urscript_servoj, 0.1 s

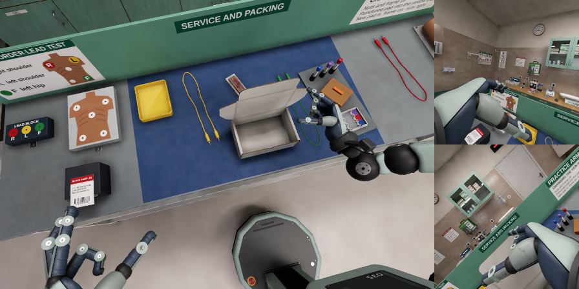R joints 129 23 40 126 -8 72 45, 548 -14 292, 60 80 6, 80 -59 -8, 61, tips 13 -11 103, 13 89 104, 5 36 63, -9 34 55. L joints 170 -15 -95 128 -84 2 39, 362 402 497, 83 -36 -42, -50 -82 -29, 81, tips 13 11 103, 20 -89 104, 5 -89 105, -8 -33 56. Torso joints 743. Base. Camera 350 261 779, 29 -5 -95, -24 -97 -2
servoj([2.2436, 0.3957, 0.6906, 2.2052, -0.1375, 1.2567, 0.7905]) # right
rq_move(63) # right
set_thumb([0.013, -0.011, 0.103]) # right
set_index([0.013, 0.089, 0.104]) # right
set_middle([0.005, 0.036, 0.063]) # right
set_ring([-0.009, 0.034, 0.055]) # right
servoj([2.9640, -0.2639, -1.6619, 2.2404, -1.4612, 0.0412, 0.6887]) # left
rq_move(0) # left
set_thumb([0.013, 0.011, 0.103]) # left
set_index([0.020, -0.089, 0.104]) # left
set_middle([0.005, -0.089, 0.105]) # left
set_ring([-0.008, -0.033, 0.056]) # left
set_torso([0.743])
set_base([0.000, 0.000, 0.0000])

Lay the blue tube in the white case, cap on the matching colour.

servoj([2.1699, 0.4535, 0.7130, 2.2029, -0.3532, 1.2455, 0.5140]) # right
rq_move(64) # right
set_thumb([0.013, -0.010, 0.103]) # right
set_middle([0.005, 0.037, 0.062]) # right
set_ring([-0.009, 0.034, 0.056]) # right
servoj([2.9639, -0.2647, -1.6620, 2.2371, -1.4609, 0.0405, 0.6935]) # left
set_thumb([0.013, 0.010, 0.103]) # left
set_middle([0.006, -0.089, 0.105]) # left
set_torso([0.742])
set_base([0.000, 0.000, 0.0001])
